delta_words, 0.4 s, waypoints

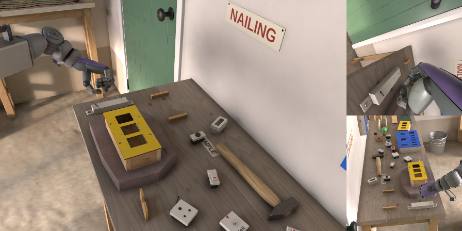R -216 534 789, 33 81 -49, 82 2 58, 0, tips 18 37 104, 19 60 104, 6 36 86, -8 31 78, -18 32 70. Base. Camera 601, 2 62 79, 100 -3 0

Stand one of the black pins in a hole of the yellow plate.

R right 29 up 4 away 12 tipnear 14 tipright 12t500499500i500501500m500500501r500500500l500500501 B499499500
